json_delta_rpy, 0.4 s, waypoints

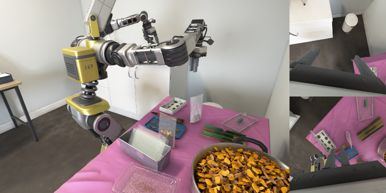R 326 -453 271, 1 0 -100, -29 -96 -1, 16. L 587 53 348, 40 -8 -91, -21 -98 0, 110. Base. Camera -465 -864 520, 65 64 -42, 69 -72 -4

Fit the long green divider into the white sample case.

{"right": {"position": {"x": -54.5, "y": -106.8, "z": -70.0}, "rotation": {"roll": -0.1, "pitch": 0.2, "yaw": -24.9}}, "left": {"position": {"x": 0.0, "y": 0.5, "z": 0.1}}, "base": {"forward": -0.2, "left": 0.0, "turn_left": 0.0}}
